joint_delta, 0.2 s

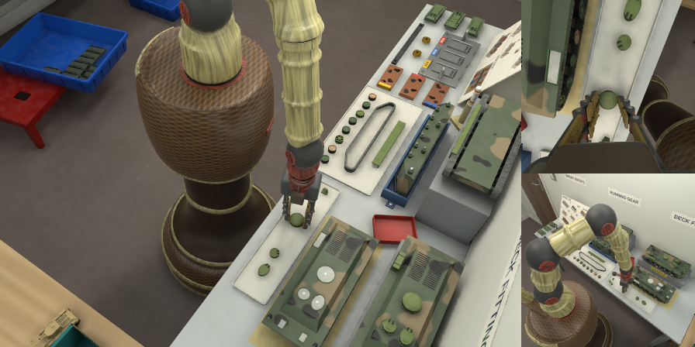R joints 37 18 48 103 0 11 48, 363 -252 31, 0 0 -100, -100 -7 0, 39. Torso joints 307. Base. Camera 485 -887 1089, -20 56 -80, 94 33 0

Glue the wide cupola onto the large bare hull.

R501500500500500501499497 B500500500
